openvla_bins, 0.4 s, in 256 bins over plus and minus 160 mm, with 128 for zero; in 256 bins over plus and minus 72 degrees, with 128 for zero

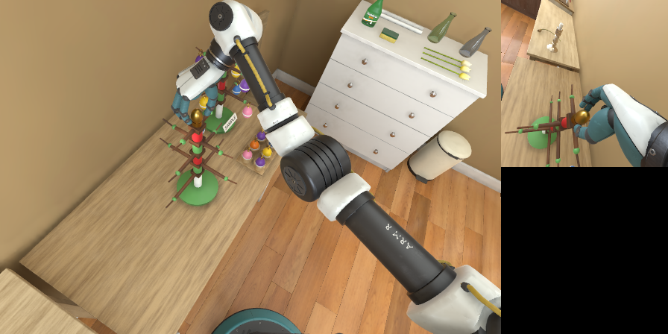R -130 -129 646, -16 52 84, -85 36 -38, 36, tips 15 22 124, 23 72 126, 6 72 126, -10 40 66, -21 39 59. Base. Camera 904, 16 -51 -84

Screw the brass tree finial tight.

128 128 129 128 128 129 66 128 131 128 128 124 128 128 123 128 128 128 128 128 128 128 128 128 128
